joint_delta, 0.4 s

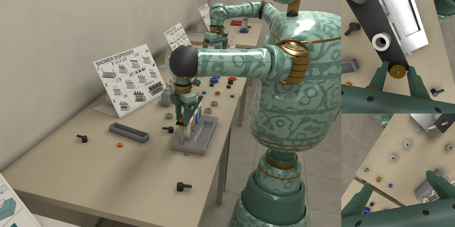R joints 120 74 -109 127 -117 109 -124, 363 -328 275, 1 1 -100, 64 77 1, 110. L joints 103 32 -115 113 110 -80 154, 403 126 145, 0 0 -100, -78 63 0, 39. Torso joints 380. Base. Camera 124 1206 730, 26 -86 -45, -96 -29 0

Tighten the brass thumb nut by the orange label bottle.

R500500500501500500501500 L495505506503497496447461 B500500500
